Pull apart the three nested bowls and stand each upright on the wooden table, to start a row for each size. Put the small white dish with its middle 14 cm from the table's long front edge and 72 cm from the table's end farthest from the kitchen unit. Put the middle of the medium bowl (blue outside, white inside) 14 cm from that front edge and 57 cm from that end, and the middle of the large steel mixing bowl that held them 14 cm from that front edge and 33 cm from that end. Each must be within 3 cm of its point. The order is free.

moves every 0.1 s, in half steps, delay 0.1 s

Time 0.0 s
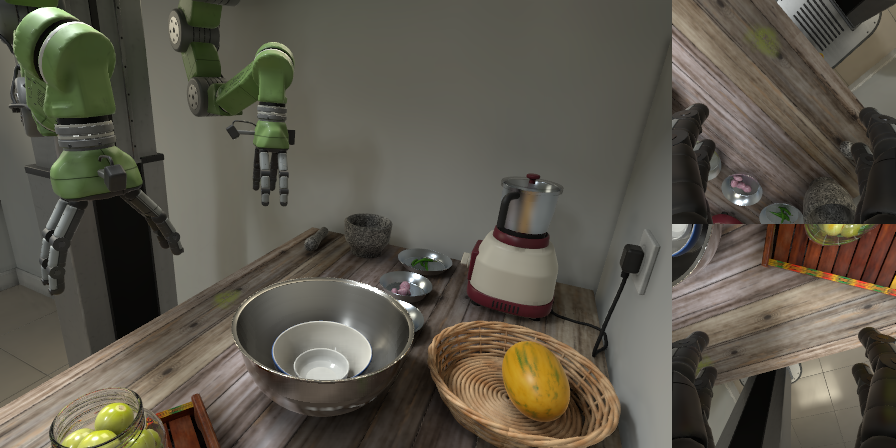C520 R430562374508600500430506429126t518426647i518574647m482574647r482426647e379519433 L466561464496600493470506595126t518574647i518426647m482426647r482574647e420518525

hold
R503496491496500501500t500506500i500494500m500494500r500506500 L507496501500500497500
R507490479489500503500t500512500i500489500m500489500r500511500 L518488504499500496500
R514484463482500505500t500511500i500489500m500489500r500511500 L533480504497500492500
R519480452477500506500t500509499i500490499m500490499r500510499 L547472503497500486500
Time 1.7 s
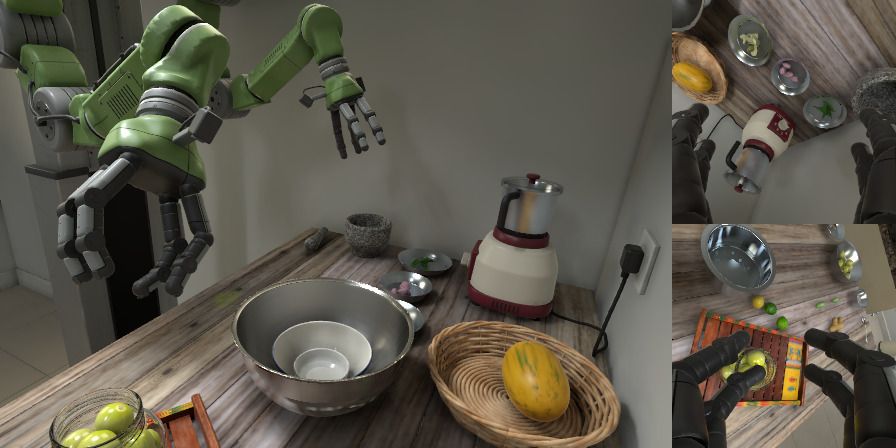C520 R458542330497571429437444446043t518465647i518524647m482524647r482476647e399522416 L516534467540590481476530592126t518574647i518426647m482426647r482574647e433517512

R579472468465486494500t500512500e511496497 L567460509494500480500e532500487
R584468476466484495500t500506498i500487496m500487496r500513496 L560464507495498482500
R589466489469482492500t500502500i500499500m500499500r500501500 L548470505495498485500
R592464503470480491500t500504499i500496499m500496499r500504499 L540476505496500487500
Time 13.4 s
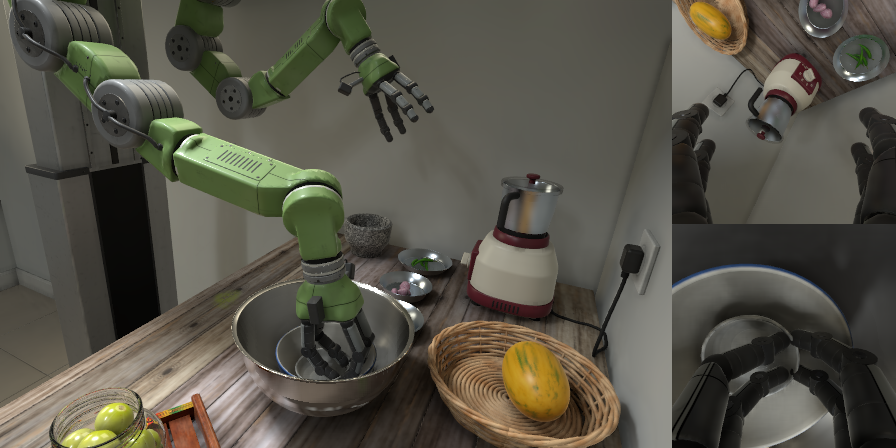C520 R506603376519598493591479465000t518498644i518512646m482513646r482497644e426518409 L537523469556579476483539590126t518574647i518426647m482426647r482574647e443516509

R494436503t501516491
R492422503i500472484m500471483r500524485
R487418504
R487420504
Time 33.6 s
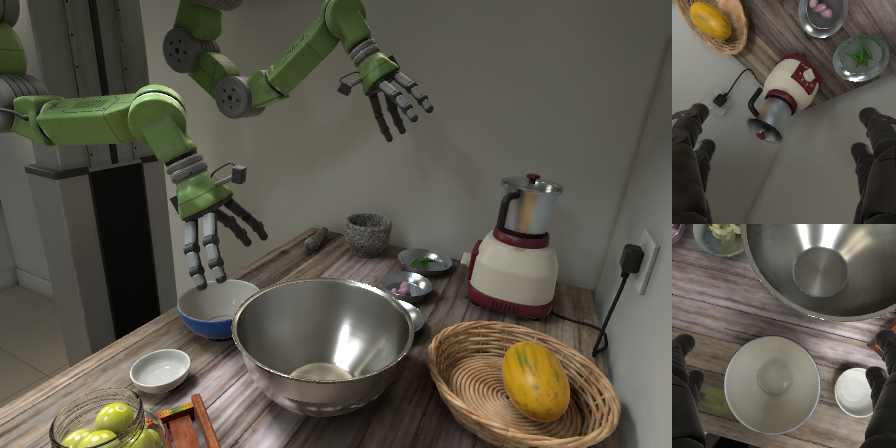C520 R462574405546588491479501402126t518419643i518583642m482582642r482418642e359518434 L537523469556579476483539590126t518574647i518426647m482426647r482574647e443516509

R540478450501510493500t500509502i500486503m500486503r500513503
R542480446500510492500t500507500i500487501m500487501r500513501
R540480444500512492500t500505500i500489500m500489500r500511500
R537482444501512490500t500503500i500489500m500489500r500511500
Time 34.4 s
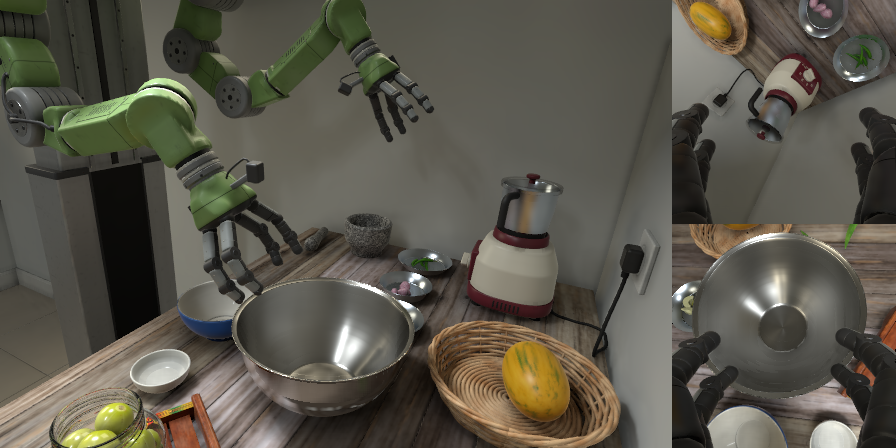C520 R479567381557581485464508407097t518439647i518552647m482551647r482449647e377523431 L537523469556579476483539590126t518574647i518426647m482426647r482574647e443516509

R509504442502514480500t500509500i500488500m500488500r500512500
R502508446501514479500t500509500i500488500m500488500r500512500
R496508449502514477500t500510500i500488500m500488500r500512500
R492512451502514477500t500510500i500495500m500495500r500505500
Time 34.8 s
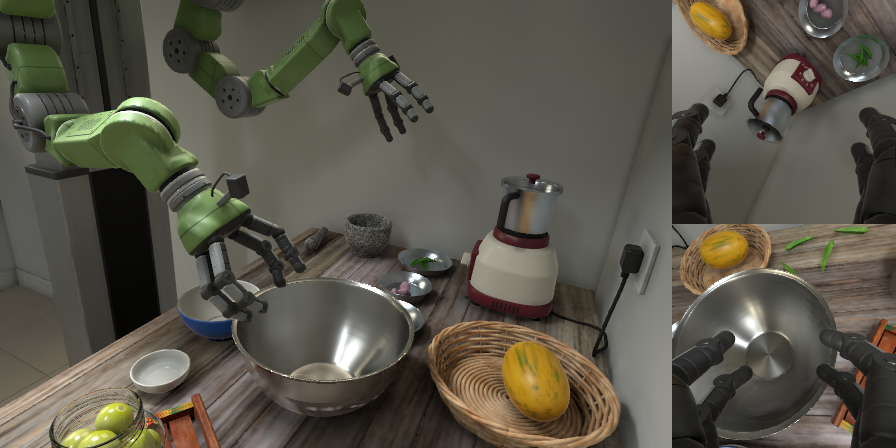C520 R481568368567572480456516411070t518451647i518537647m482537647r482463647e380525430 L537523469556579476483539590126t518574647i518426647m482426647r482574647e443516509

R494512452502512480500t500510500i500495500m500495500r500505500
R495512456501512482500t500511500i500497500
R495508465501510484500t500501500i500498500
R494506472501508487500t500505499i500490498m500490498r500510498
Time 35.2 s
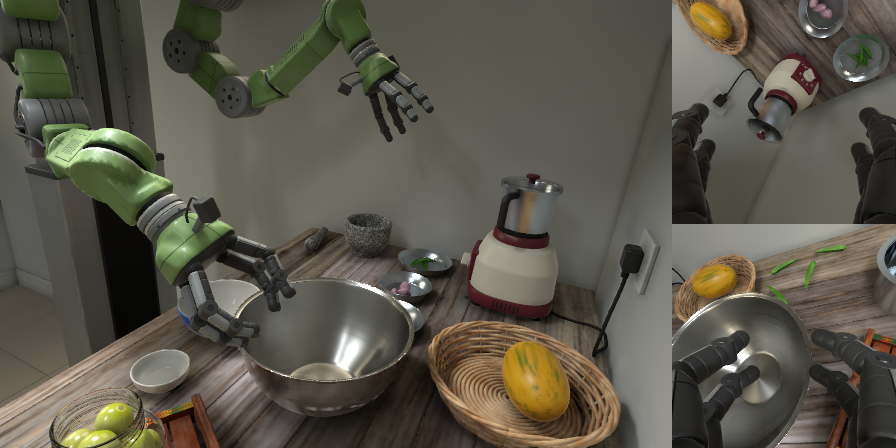C520 R480571358574562475452525416051t518464647i518531647m482531647r482469647e381527430 L537523469556579476483539590126t518574647i518426647m482426647r482574647e443516509

R495504479500506492500t500503500i500499500m500499500r500501500
R497504489500504494500t500505500
R497500494t500501500i500502500m500502500r500498500
Rt500503500i500502500m500502500r500498500
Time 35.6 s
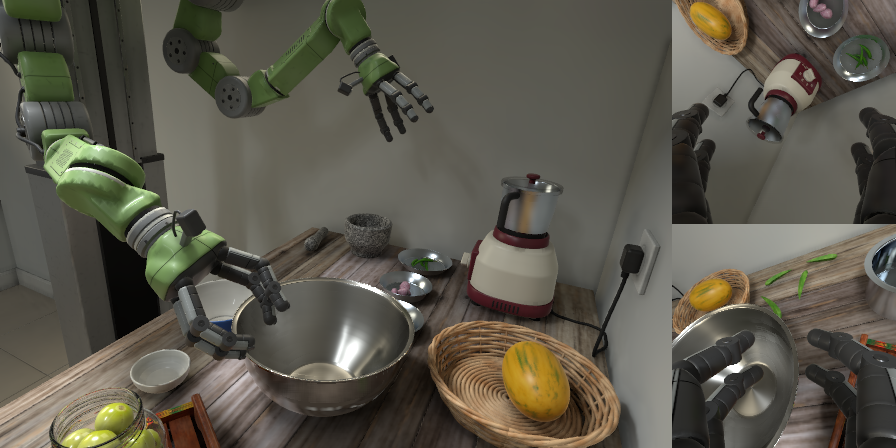C520 R480572354577558473450528418046t518468646i518529646m482528647r482471647e382528429 L537523469556579476483539590126t518574647i518426647m482426647r482574647e443516509

Ri500501500
hold
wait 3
R500498503
hold
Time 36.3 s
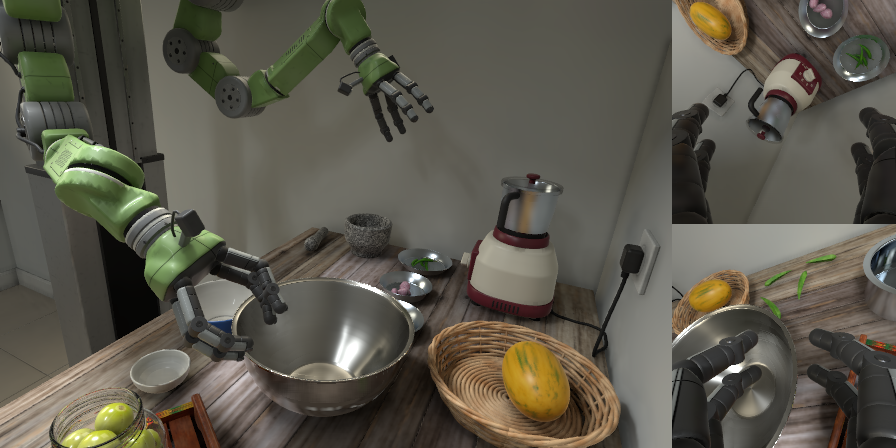C520 R480571353577558473450528418044t518470646i518530646m482530646r482470646e382529429 L537523469556579476483539590126t518574647i518426647m482426647r482574647e443516509

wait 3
R499500499
R503510497
R508524497
R513540496
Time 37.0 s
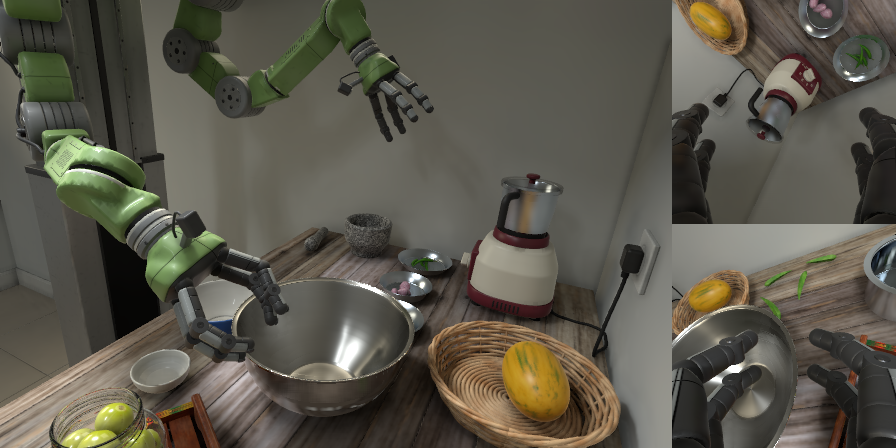C520 R480572353577558473450528418044t518470646i518530646m482530646r482470646e382529429 L537523469556579476483539590126t518574647i518426647m482426647r482574647e443516509

R514548494
R511550497
R508546500499500499500
R504538504
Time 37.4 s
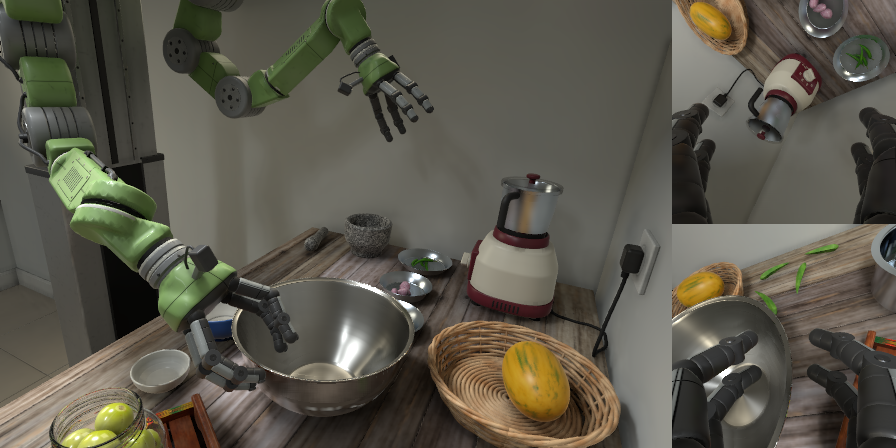C520 R483582352577558473450528418044t518470646i518530646m482530646r482470646e385531425 L537523469556579476483539590126t518574647i518426647m482426647r482574647e443516509

R503530506
R502522507
R501512504
R500506503
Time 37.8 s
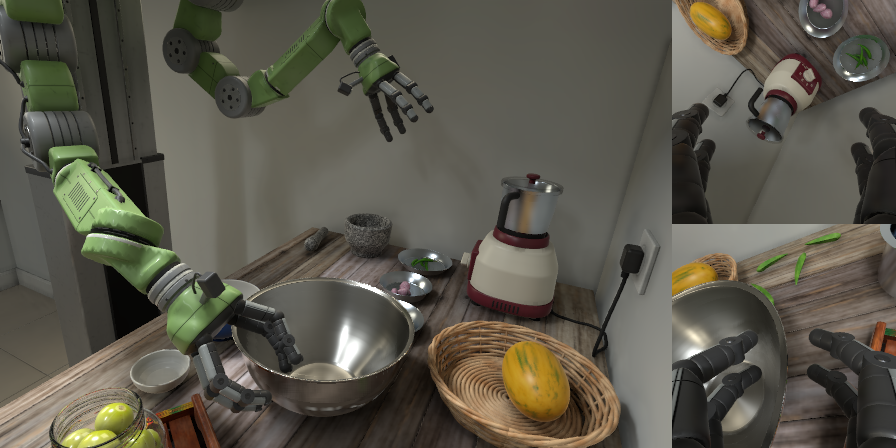C520 R485589353577557473450528418044t518470646i518530646m482530646r482470646e386532424 L537523469556579476483539590126t518574647i518426647m482426647r482574647e443516509

hold
R499498501
hold
Rt500502500i500498500m500498500r500502500
Rt500505500i500495500m500495500r500505500
hold
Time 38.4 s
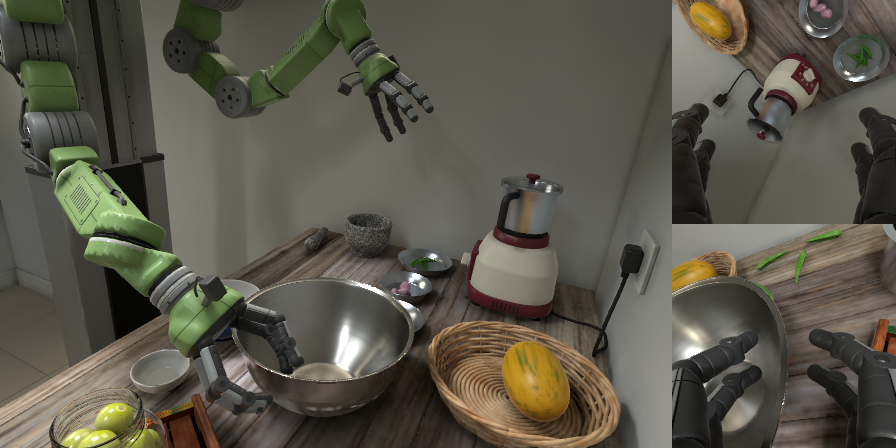C520 R485590353577557473450528418043t518471646i518530646m482529646r482470646e386532424 L537523469556579476483539590126t518574647i518426647m482426647r482574647e443516509

Rt500505500i500496500m500495500r500504500
Rt500505500i500496500m500496500r500504500
Rt500505500i500496500m500496500r500504500
Rt500505500i500496500m500496500r500504500
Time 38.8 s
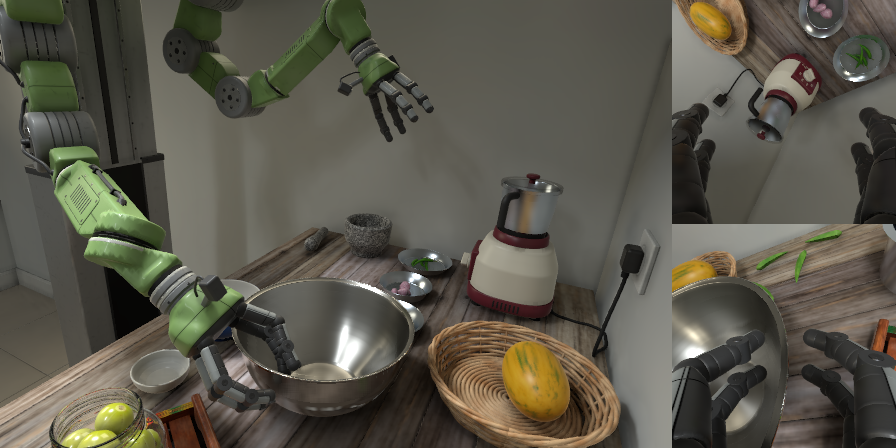C520 R485590353577557473450528418031t518477646i518524646m482524646r482476646e386532424 L537523469556579476483539590126t518574647i518426647m482426647r482574647e443516509

Rt500504500i500496500m500496500r500504500
Rt500504500i500496500m500496500r500504500
Rt500504500i500496500m500496500r500504500
Rt500504500i500496500m500496500r500504500
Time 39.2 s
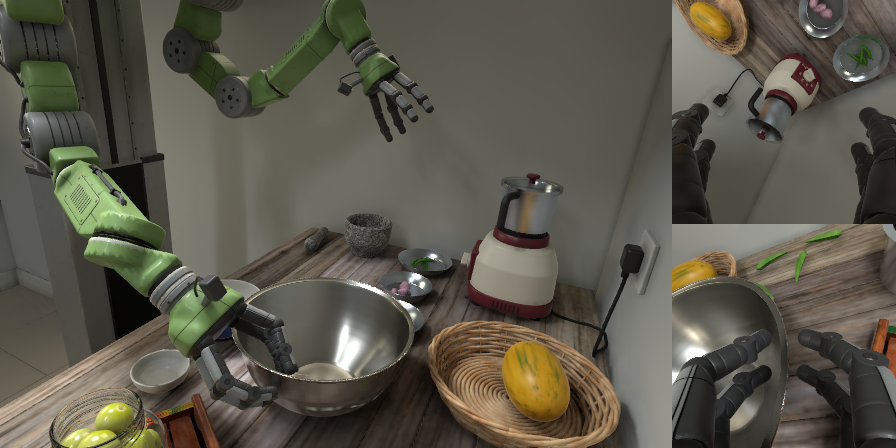C520 R485590353577557473450528418021t518483646i518520646m482519646r482481646e386532424 L537523469556579476483539590126t518574647i518426647m482426647r482574647e443516509

Rt500504500i500496500m500496500r500504500
Rt500504500i500496500m500496500r500504500
Rt500499500i500496500m500496500r500504500
Rt500499500i500496500m500496500r500504500
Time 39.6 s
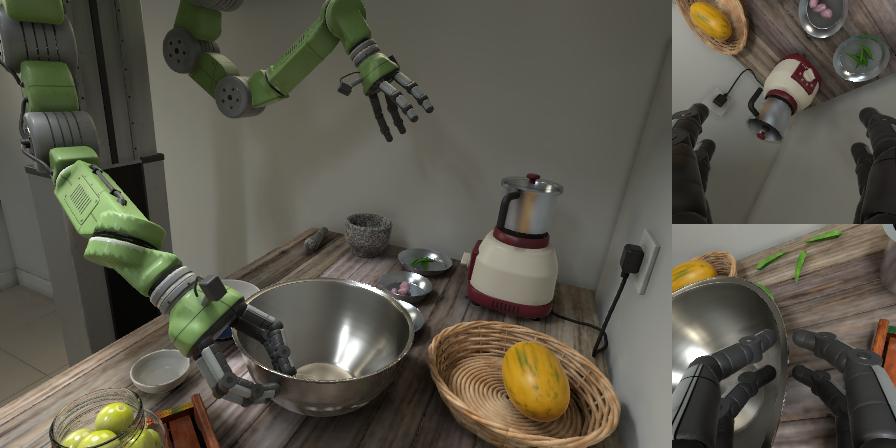C520 R485590353577557473450528418012t518487647i518515646m482514646r482485646e386532424 L537523469556579476483539590126t518574647i518426647m482426647r482574647e443516509

Ri500496500m500496500r500504500
Ri500496500m500496500r500504500
Ri500496500m500495500r500504500
Ri500496500m500495500r500504500
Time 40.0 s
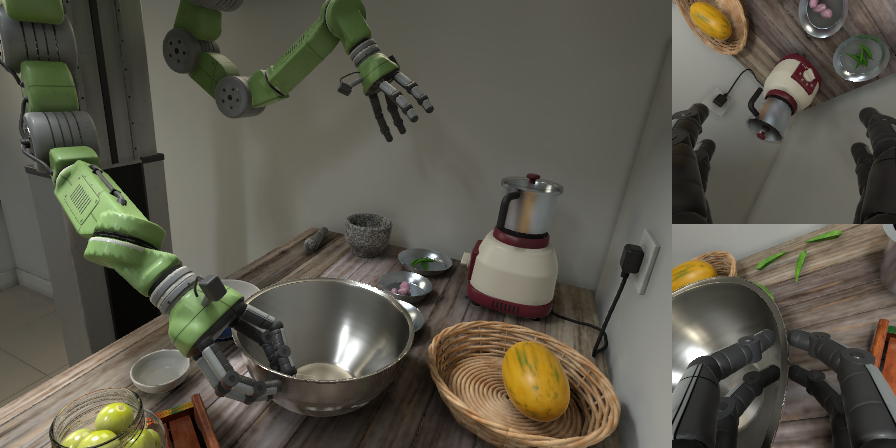C520 R485590353577557473450528418009t518486647i518510646m482510646r482490646e386532424 L537523469556579476483539590126t518574647i518426647m482426647r482574647e443516509

Ri500495500m500495500r500505500
Rt500502499i500499499m500498499r500502499
Rt500511495i500487493m500485492r500515492
Rt500521490i500475484m500472482r500528483
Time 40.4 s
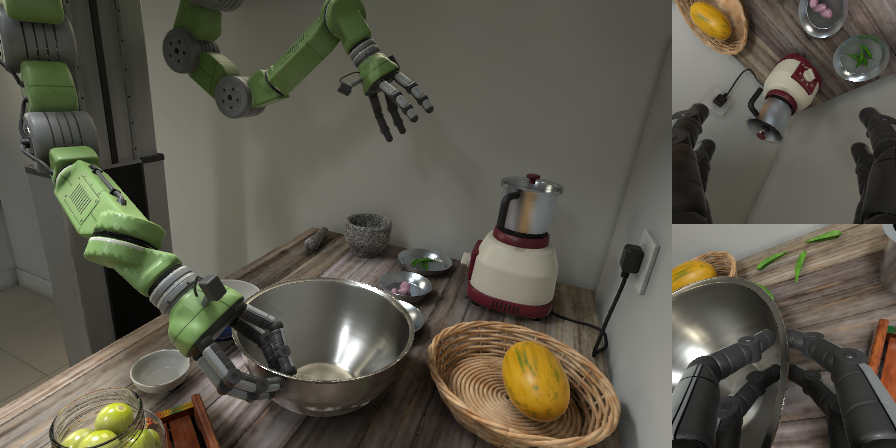C520 R485590353577557473450528418004t518486647i518506646m482508647r482491647e386532424 L537523469556579476483539590126t518574647i518426647m482426647r482574647e443516509

Rt500525486i500469478m500464474r500535475
Ri500471479r500534476
Ri500471480m500465476r500534477
Rt500522488
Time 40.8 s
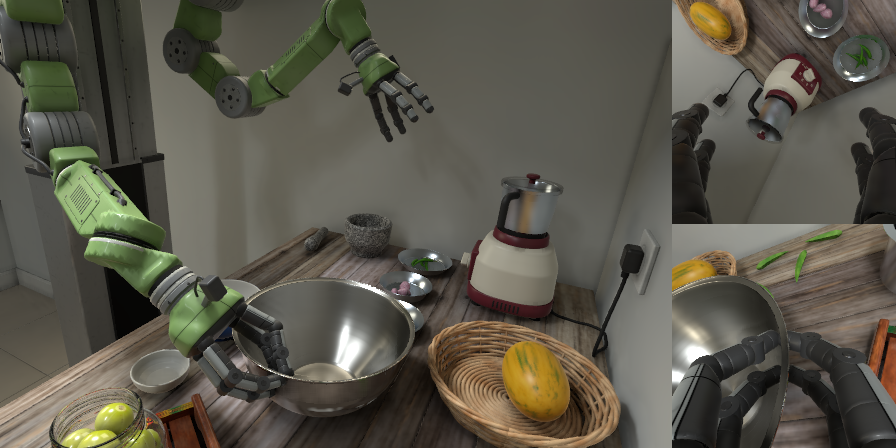C520 R485590353577557473450528418000t518490645i518503644m482506646r482494645e386532424 L537523469556579476483539590126t518574647i518426647m482426647r482574647e443516509

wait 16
R499496501504500499500
R496492501506500497500
R494488500508500494500
R494482500511500491500
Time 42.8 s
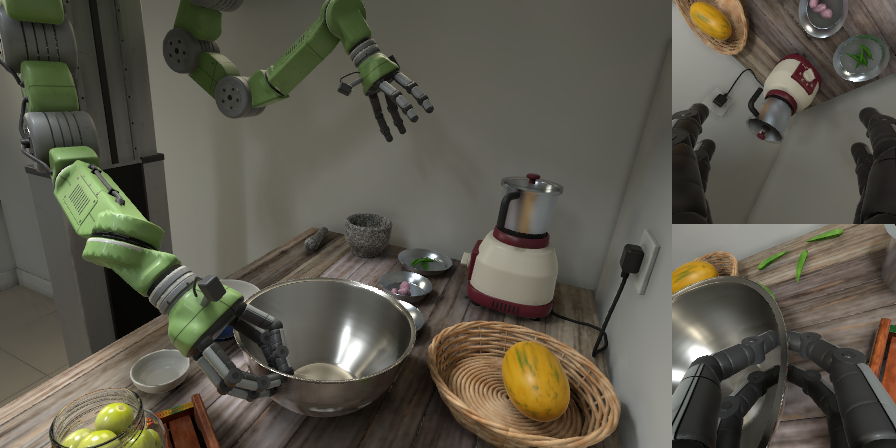C520 R485589353578557474451530418000t518489645i518502644m482506646r482494645e386532424 L537523469556579476483539590126t518574647i518426647m482426647r482574647e443516509

R493474502514500488500
R493468502517500486500
R492456503513500490500t501524486i500474481m500465476
R490444504507500496500
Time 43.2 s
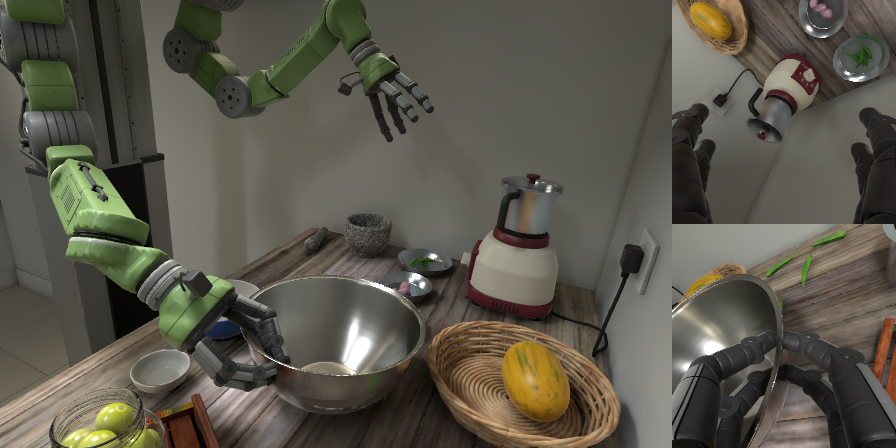C520 R484585353582553479454540421000t518489646i518501643m482507646r482493646e385532424 L537523468556579476483539590126t518574647i518426647m482426647r482574647e443516509

R490444504
R493454504
R496464501
R497474503503500497500
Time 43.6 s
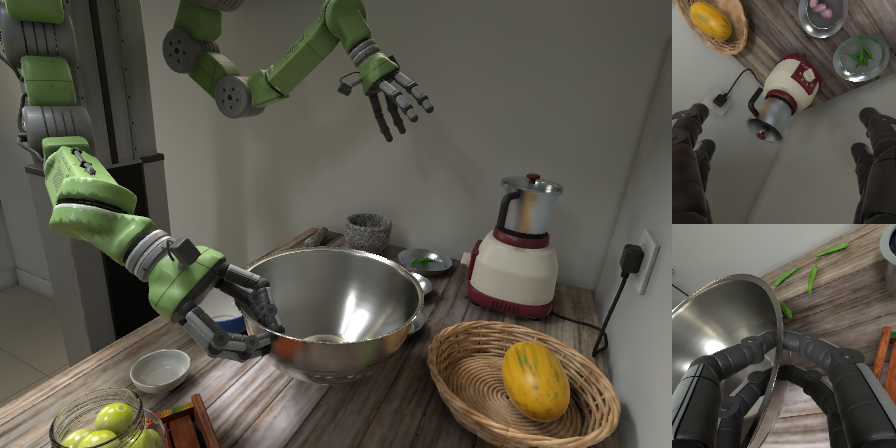C520 R482574354582553480454543422000t518489646i518501643m482507646r482493646e384530427 L537523469556579476483539590126t518574647i518426647m482426647r482574647e443516509

R497486503
R499492501
hold
R499496501503500497500
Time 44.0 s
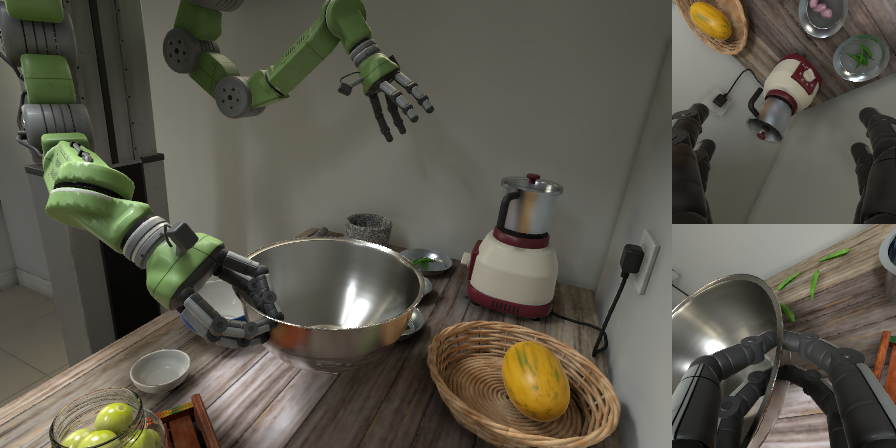C520 R482571354583553480454543422000t518489646i518501643m482507646r482493646e383529427 L537523468556579476483539590126t518574647i518426647m482426647r482574647e443516509

Ri499474482
hold
R497498503
R496496516503496497500
R496494533503492497500
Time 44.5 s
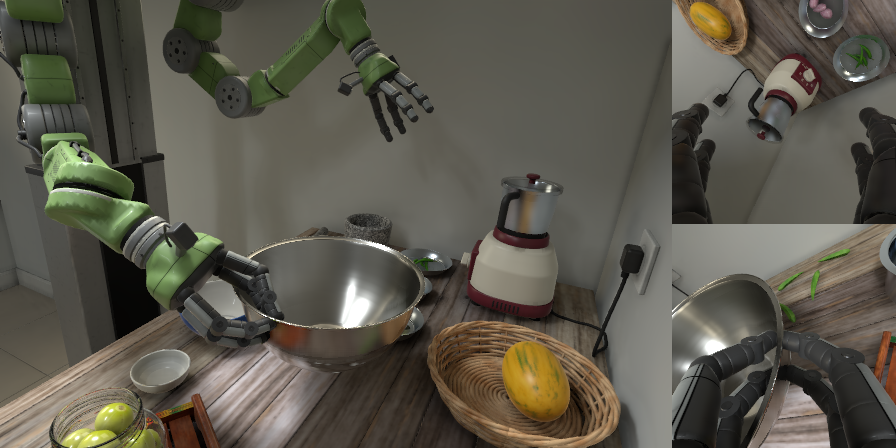C520 R482571354583552480454543422000t518489646i518501643m482507646r482493646e383529427 L537523469556579476483539590126t518574647i518426647m482426647r482574647e443516509

R494492552503488497500
R494488569501484499500
R493490585503480500500
R495490595503476497500
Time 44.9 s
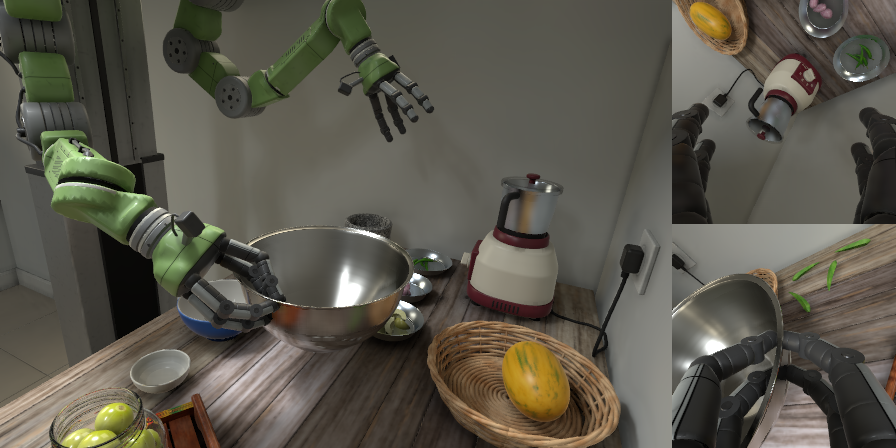C520 R481570364584552487461544419000t518489646i518501643m482507646r482493646e380529432 L537523468556579476483539590126t518574647i518426647m482426647r482574647e443516509

R496494599503472497500
R499496599503472497500i499475483m499465477r499534476
R502500599501470499500
R497498500501500499500
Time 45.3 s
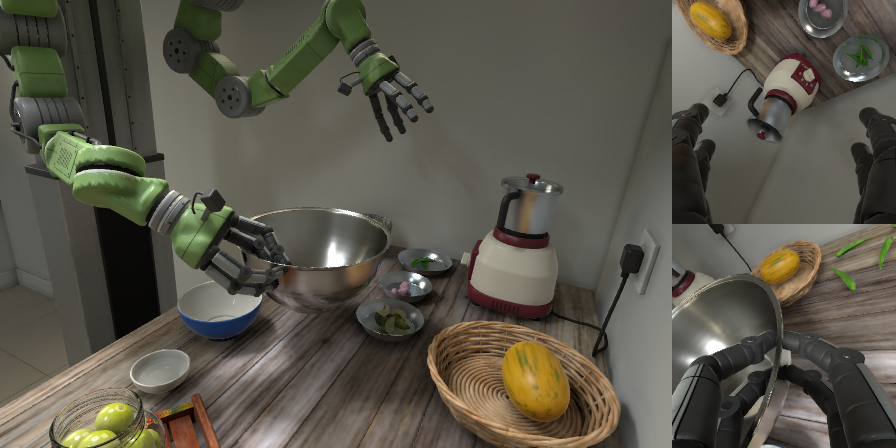C520 R481569385585552503476543413000t518489645i518501643m482507646r482493646e373527437 L537523469556579476483539590126t518574647i518426647m482426647r482574647e443516509

hold
hold
hold
hold
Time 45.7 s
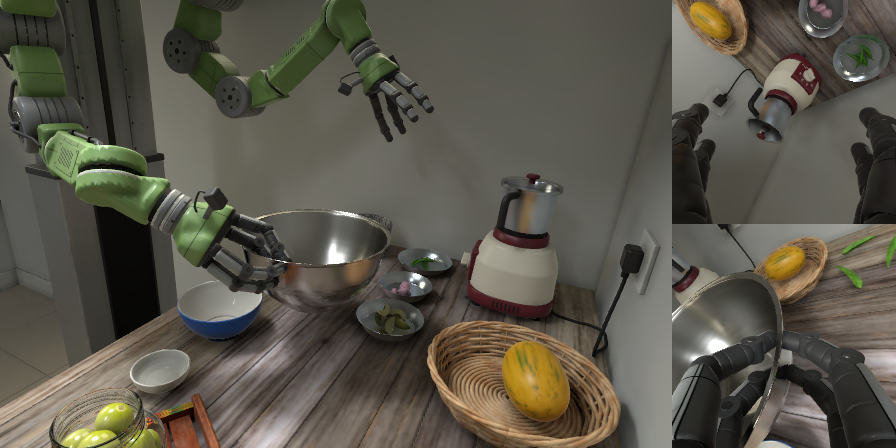C520 R481569385585553503476543413000t518489645i518501643m482507646r482494646e373527437 L537523469556579476483539590126t518574647i518426647m482426647r482574647e443516509

R500494503
R504496510
R513496518504498499500
R525498529
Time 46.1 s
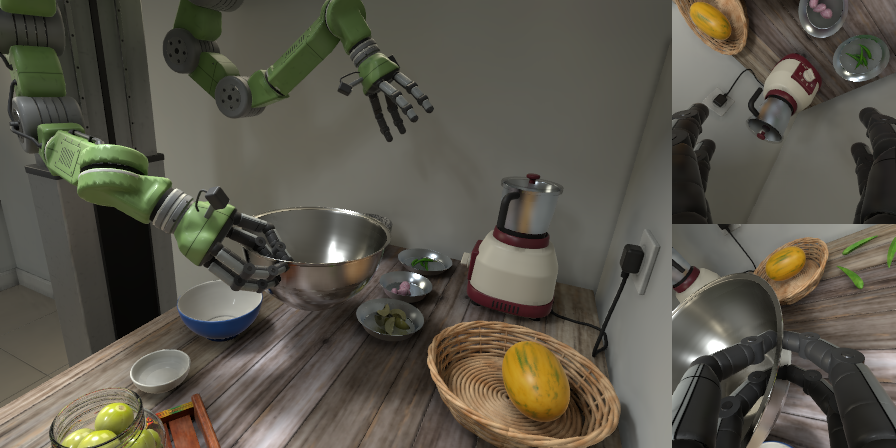C520 R481569386585552503476543413000t518489645i518501643m482507646r482494646e373527437 L537523469556579476483539590126t518574647i518426647m482426647r482574647e443516509

R536498538503498500500
R545498554503496500500
R548498566503492497500
R541502579503486497500
